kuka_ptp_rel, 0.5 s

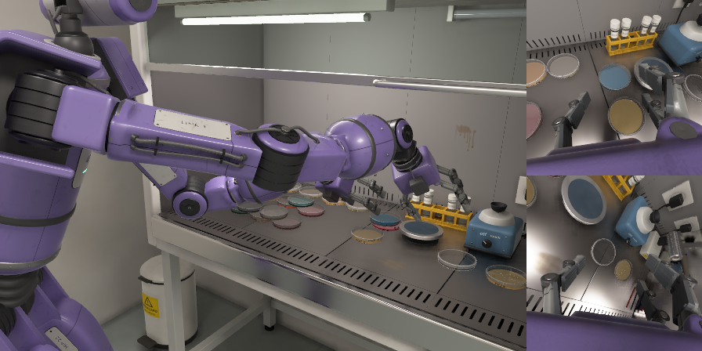R joints 95 22 -55 44 -131 54 -26, 871 46 162, 62 17 -77, 76 -40 52, 102. L joints 49 16 3 88 -11 -69 -131, 766 278 97, 74 29 -61, 52 -82 25, 94. Torso joints 477. Camera 326 -918 566, 11 95 -30, 99 -12 0

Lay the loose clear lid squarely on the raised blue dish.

R: PTP_REL {A1 -0.13, A2 0.01, A3 -0.04, A4 0.12, A5 -0.05, A6 -0.02, A7 0.09}
L: PTP_REL {A1 -1.44, A2 -0.34, A3 -0.34, A4 5.22, A5 0.08, A6 -3.96, A7 -0.71}
